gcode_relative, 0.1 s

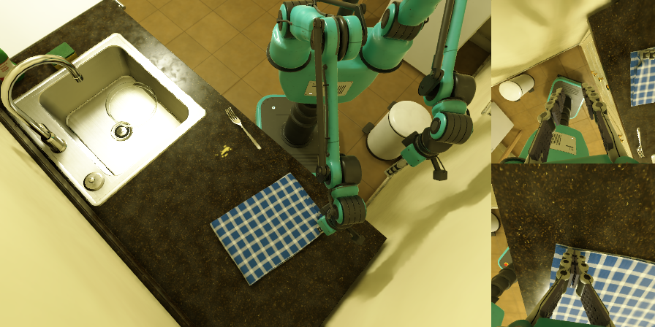R 685 -106 194, 0 1 -100, 54 -84 0, 0. L 534 93 341, 0 0 -100, 55 -84 0, 35. Camera 857 -402 1220, -36 5 -93, 2 100 4

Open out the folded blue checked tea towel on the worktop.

T1 G91 G1 X0.1 Y-0.4 Z5.7
